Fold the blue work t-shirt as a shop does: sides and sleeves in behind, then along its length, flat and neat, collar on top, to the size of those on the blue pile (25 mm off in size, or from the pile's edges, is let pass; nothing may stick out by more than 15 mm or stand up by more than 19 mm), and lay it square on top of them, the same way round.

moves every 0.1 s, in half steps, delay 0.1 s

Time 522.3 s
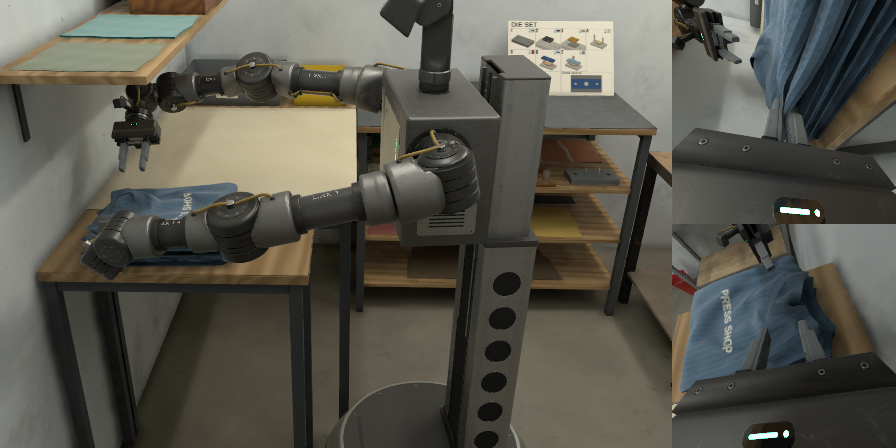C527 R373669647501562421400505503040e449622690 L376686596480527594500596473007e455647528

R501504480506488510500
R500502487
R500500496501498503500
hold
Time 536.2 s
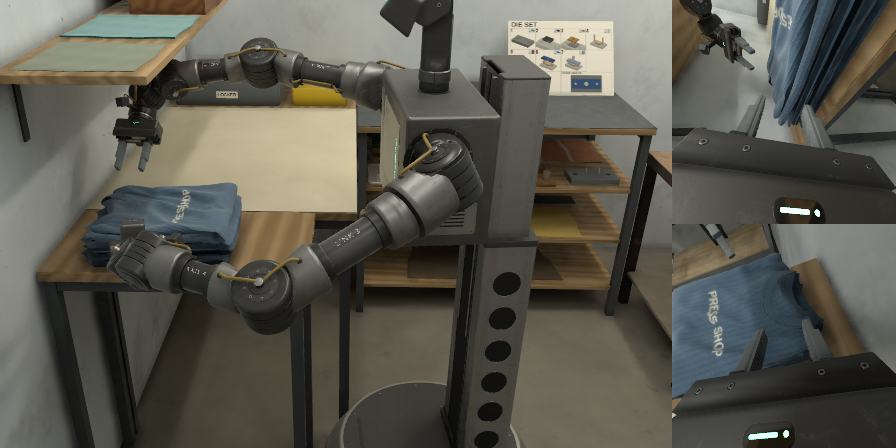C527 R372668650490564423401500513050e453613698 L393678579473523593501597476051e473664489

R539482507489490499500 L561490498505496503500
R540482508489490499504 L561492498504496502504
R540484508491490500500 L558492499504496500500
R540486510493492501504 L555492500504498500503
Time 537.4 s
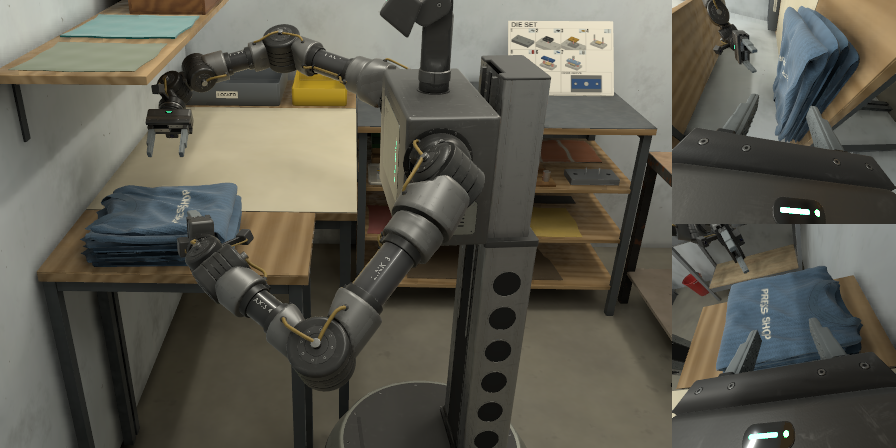C527 R395661655502551414400499498068e466610720 L425674578466517593500598482068e494677473

R516498503 L520498501
R506500501500498500503 L506498501500500500503
hold
hold
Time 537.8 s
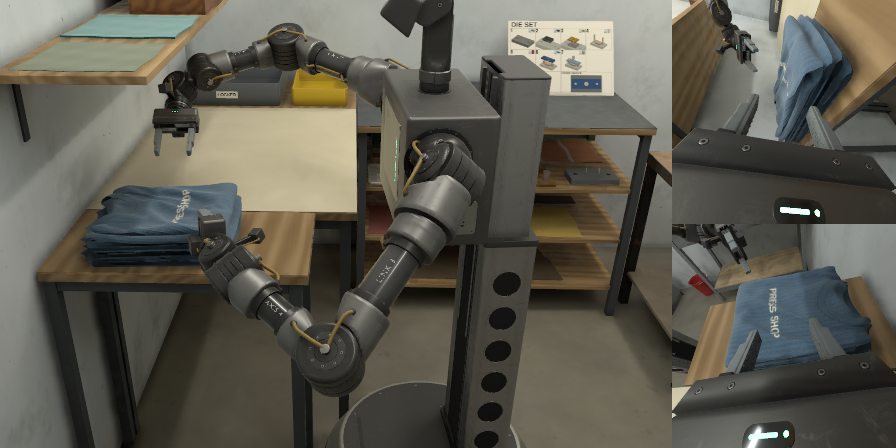C527 R398661656503550414400500496071e467610721 L428674578465517592500598482071e496678472

hold
hold
hold
R496502498 L493496501497502505500
R495506497503500499503 L486492502494506513500
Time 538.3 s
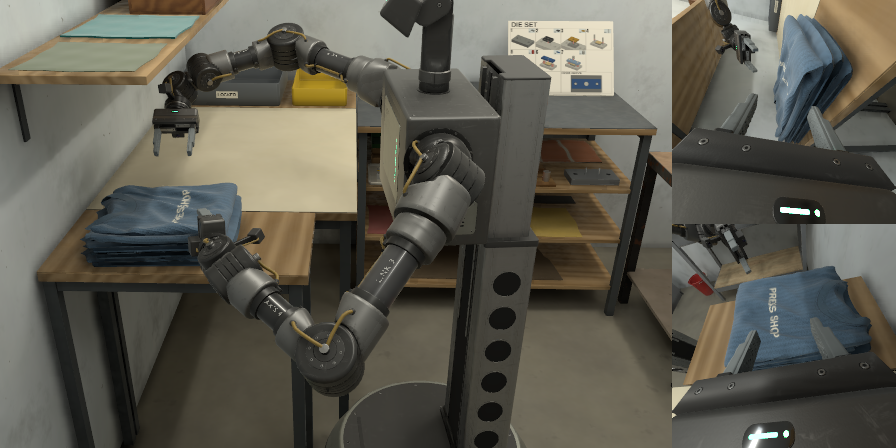C527 R397661656503550414400500496071e467610721 L428674578466517592499598482071e495677472

R490508497504502500500 L479488503492508516500
R490508497504502500500 L479490503491508518503
R491506496504502500500 L479490503490508520500
R491508496504500500500 L479490503490508520505
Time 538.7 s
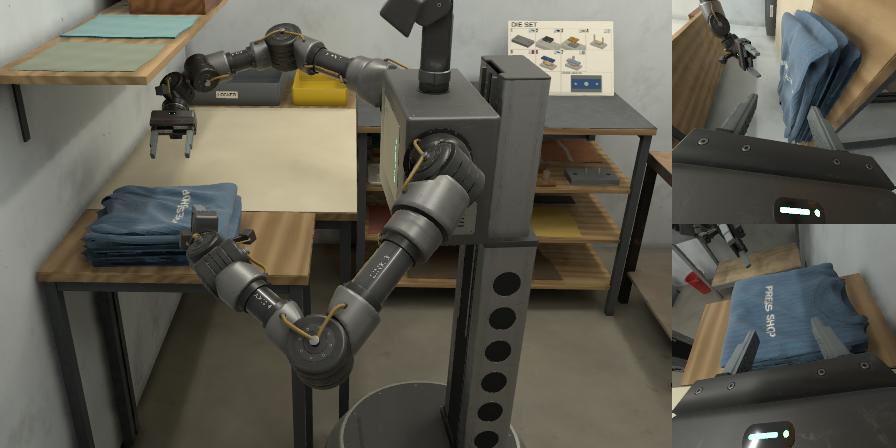C527 R396663655502553415400500497074e466609719 L423672579469518593486596477071e491674474

R488508497504500500500 L476488504490510520500
R488510497504502500504 L475488506489510519506
R488510497506502501500 L474490508488510521500
R490510497506502501500 L474490508488512521500
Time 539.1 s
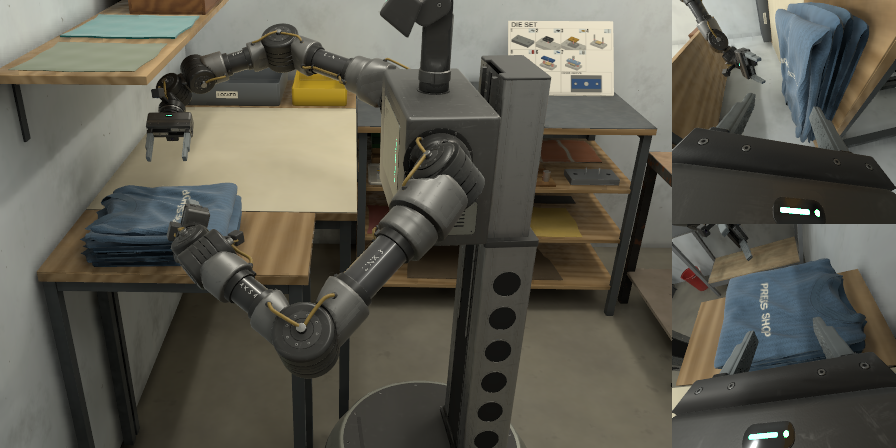C527 R393665654502555417400500498078e464609716 L418669580473521594471591471077e485670476

R488508497506502501500 L474490508487512523500
R487510494506502501504 L473490509485512522504
R487512494506500501500 L472492511485512522500
R487512496506500501500 L470494512485514522500
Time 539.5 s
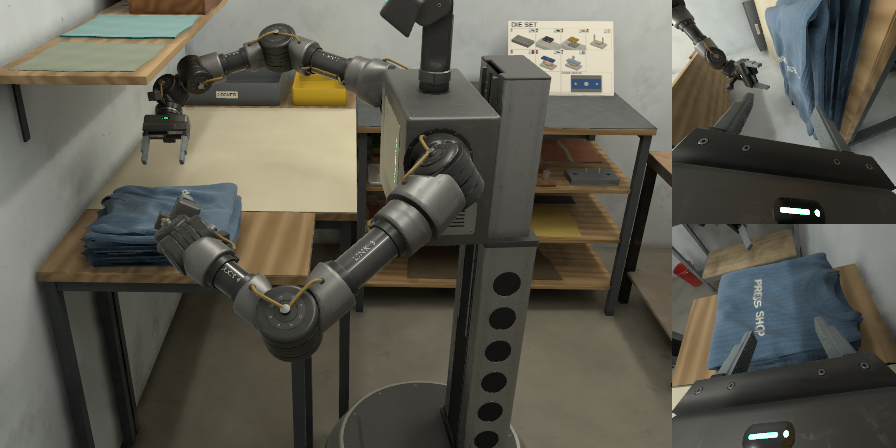C527 R391667653501559419400500499082e462609713 L413668582477526594454582466081e478663480

R487510496504502500500 L471494515485514522500
R487510494504502500504 L470496517485516522503
R489510495506502501500 L471496519484516524500
R489512495506500501503 L468498520482516523500
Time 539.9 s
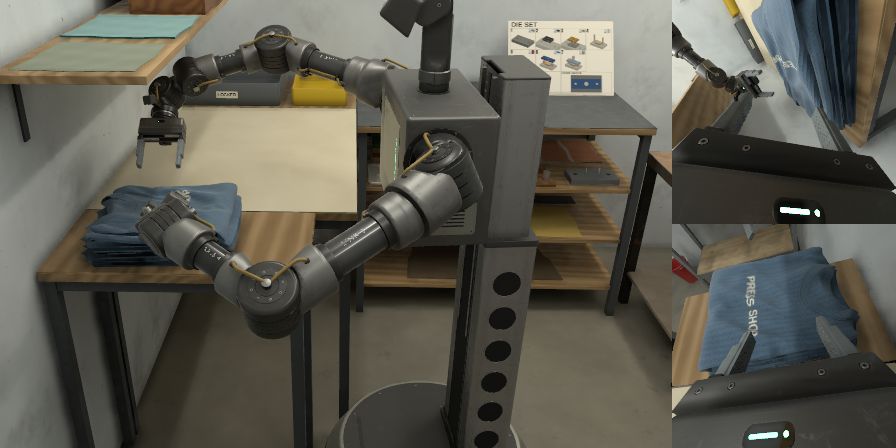C527 R388669652500562421400500500086e459609710 L407667585483532593438570465084e470655486

R487512494507502499500 L467498522482516523500
R487512494507502499500 L467500522482516523504
R487512494506502501500 L468502525482516523500
R489512495506500501505 L470502526481516522500
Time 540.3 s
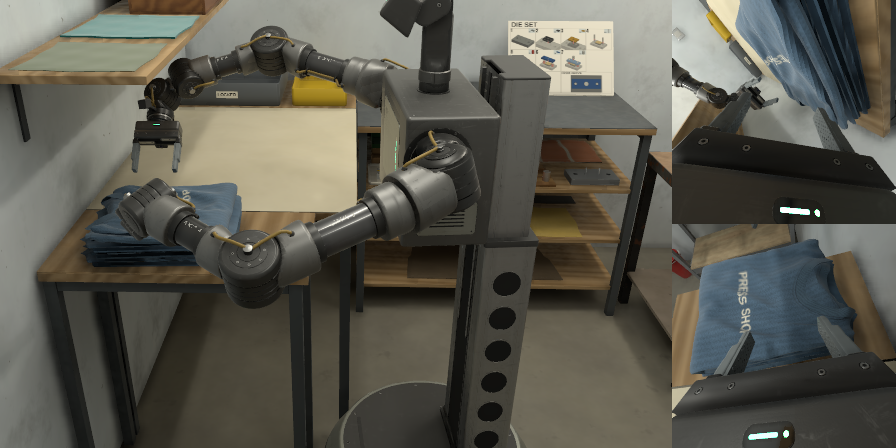C527 R386671651499565424400500501089e457609706 L400667590488540591424555465088e463645494

R491512496506500501500 L470504526482516520500
R492512494506500501500 L470504526482516520504
R489512495504502500500 L471508524482518520500
R490512493504502500504 L473506525482518520500
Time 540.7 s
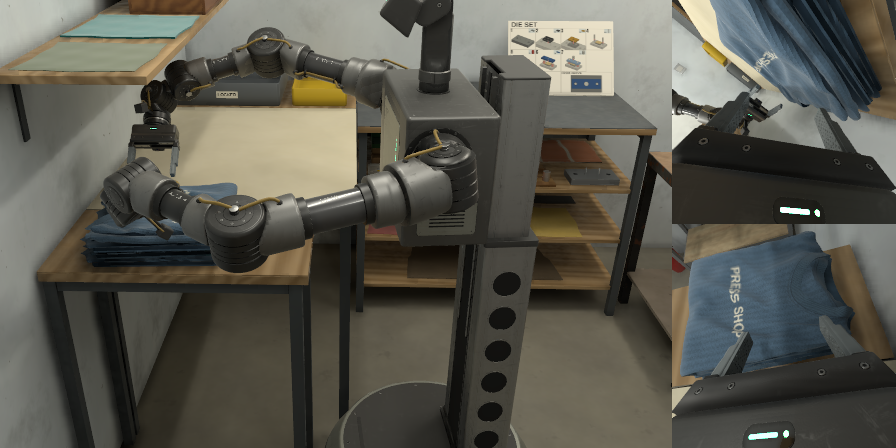C527 R384674650499568427400500501094e456610703 L394668595492550586413539469092e457634506

R492512494504500500500 L473508525480516519500
R493510497504500500500 L475510524481516517505
R493510497504500500500 L478510523483516516500
R495512496504500500500 L478512523483516516500
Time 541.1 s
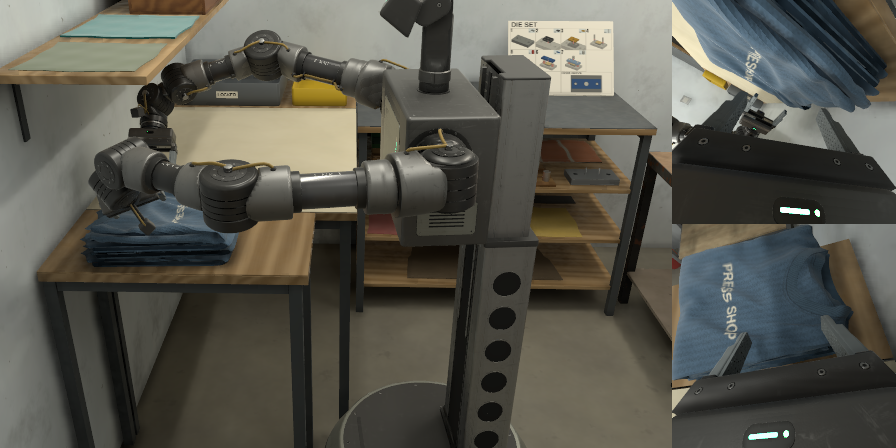C527 R382676649499570429400500501098e454611699 L389670600496560580406525477097e453625522

R495512496504500500500 L479512521484514515500
R495510496504502500503 L480514519485512513503
R496510498 L483516516485512513500
R499510497502500501500 L486516515486512511500
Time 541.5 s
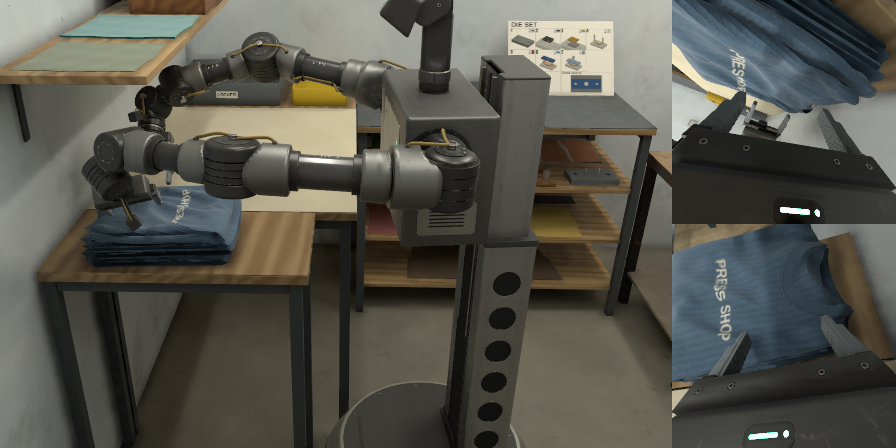C527 R381678649499572431400500502101e453611697 L385673604497567574402513484100e453620539

R499512497502500501500 L487516514489510510500
R499510497 L488516512491508509500
R498510499503500499500 L490516506492506507500
R498508499 L493516505492506507500
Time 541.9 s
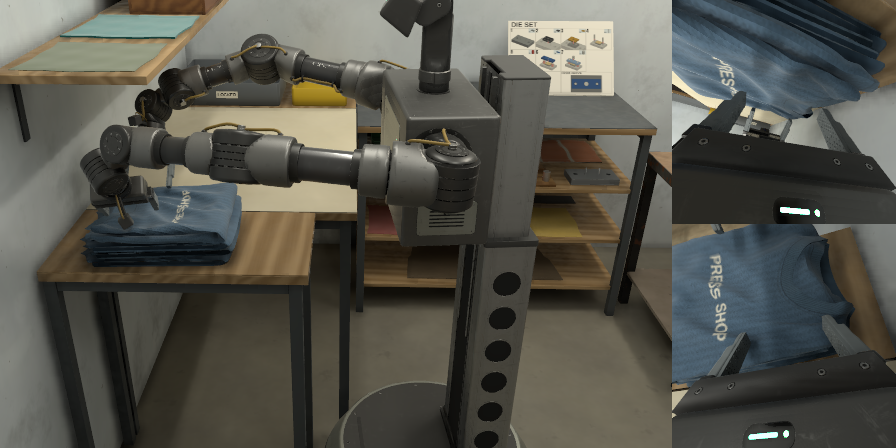C527 R381681648499573432400500502101e452612697 L383676606497572569401506490100e454621549

R500508500502500501497 L495518506493506505500
R500510500502500501509 L496518505496506505500
R500508500 L497518505496504505500
R500508500 L496518503
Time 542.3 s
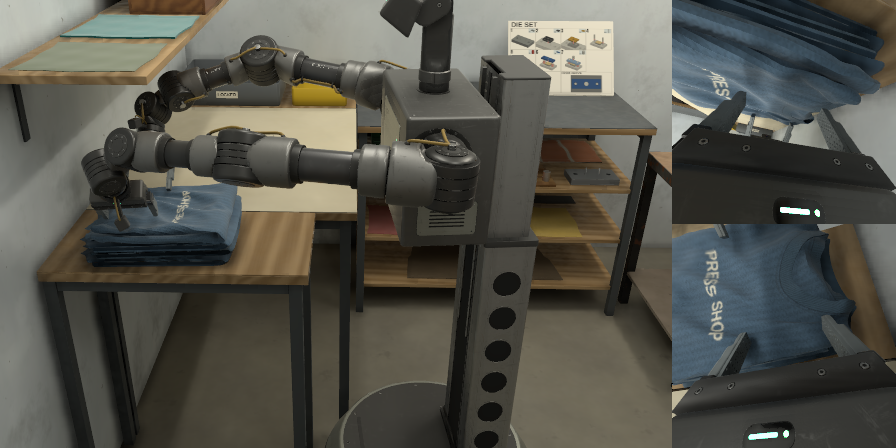C527 R380683648499574433400500501100e452613696 L382679607498575566400502494100e455624552

R502508501 L497518501496502503500e501508498
R502508501 L500518500e497506492
R502508501 L500516500499502502500e497508496
R500506500 L500516500499502502500e500510500
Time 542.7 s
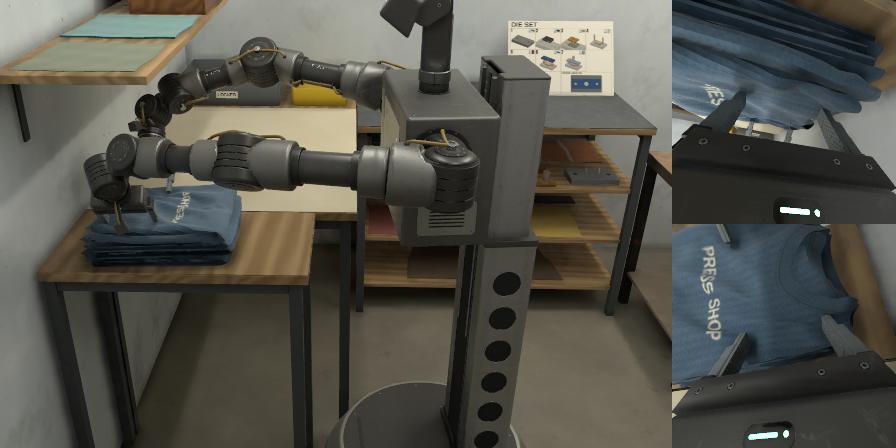C527 R381684648499574433400500501100e452614696 L382683607497576565400501495100e455626552

R502506501 L500516500
R502506501 L501516498499502502500
L500510496
L499504493
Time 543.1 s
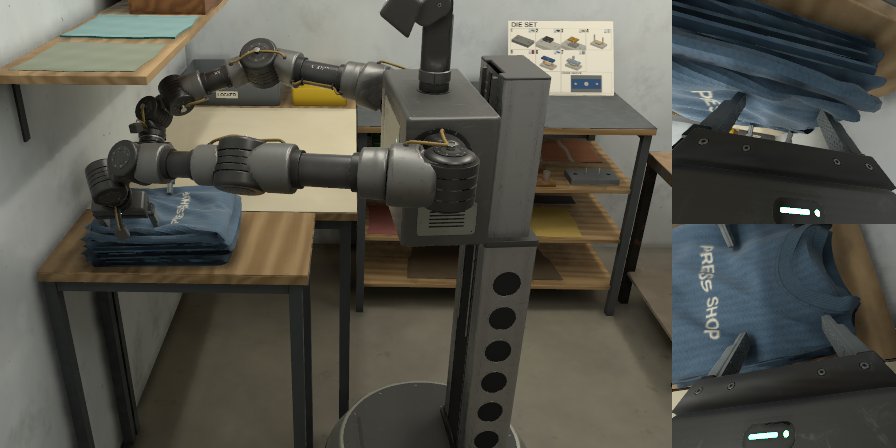C527 R381685649499574433400500501100e452615696 L382686607497576565400500496100e455627552

L499502493500498500500
L500502491
L499500488502498501500
L499500488503496499500
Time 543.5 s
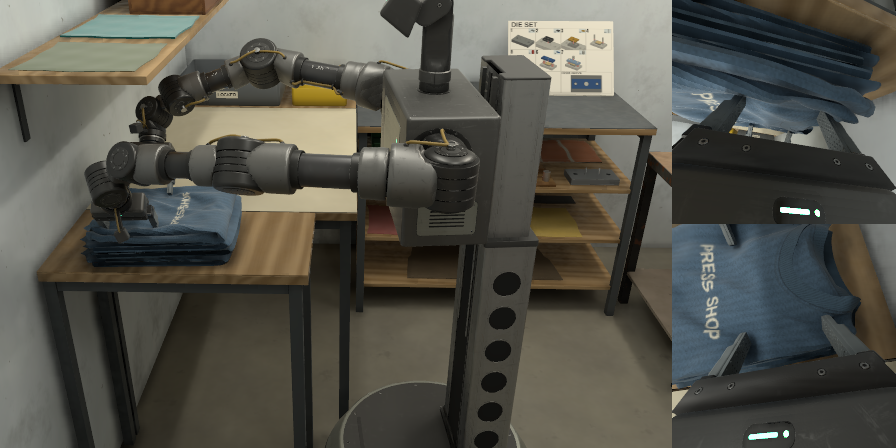C527 R381685649499574433400499501100e452615696 L382686605496576565400500495100e454626549

L499500488503496499500
L499502488
L501502489502498501500
L499502488502498501500
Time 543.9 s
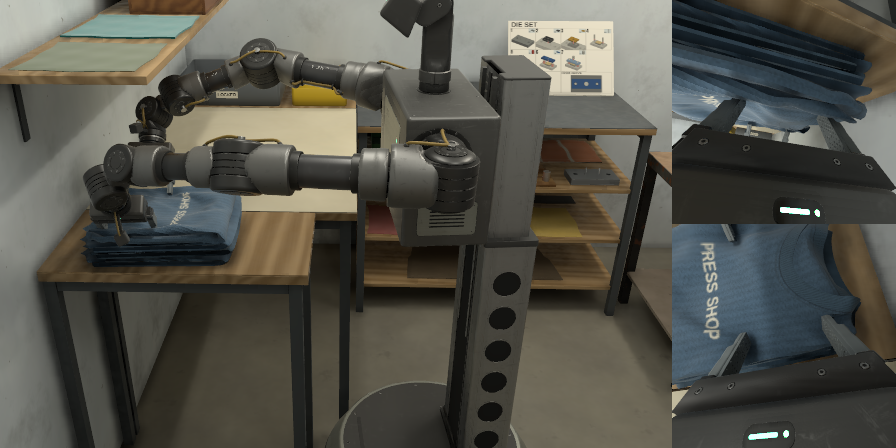C527 R381685649499574433400499501100e452615696 L382686604495575566400500493100e454626545

L499500488503498499500
L499502488503498499500
L500502491
L500502491502498501500
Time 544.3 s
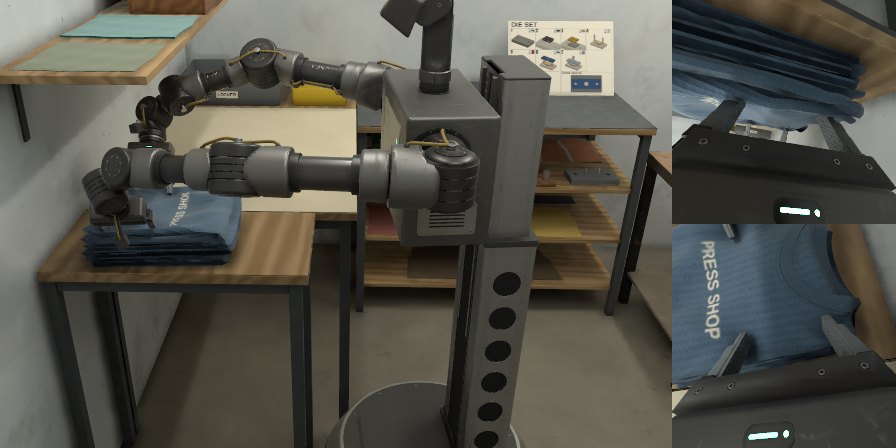C527 R381685649499574433400499501100e452615696 L381686602494573568400500492100e453625542

hold
hold
hold
hold
hold
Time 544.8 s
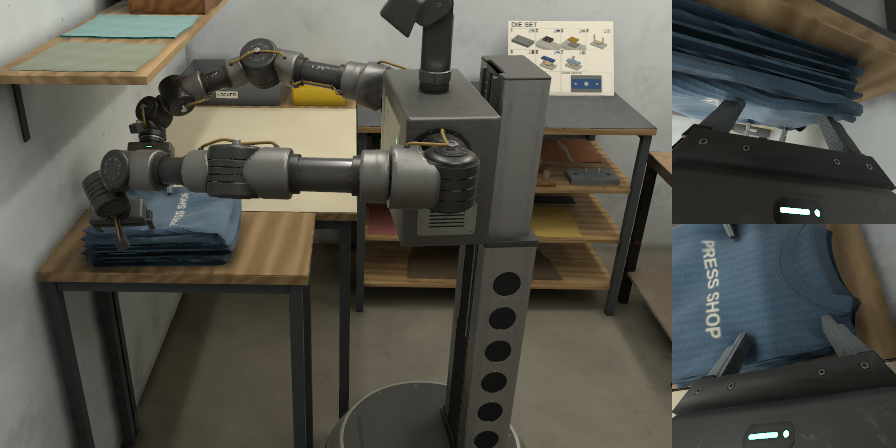C527 R381685649499574433400499501100e452615696 L381686601494573569400500491100e453625540

hold
R498494499 L497494496
R498486499 L497484496500498500500
R500476500 L497476496
R500472500498500499500 L499472497502498501500
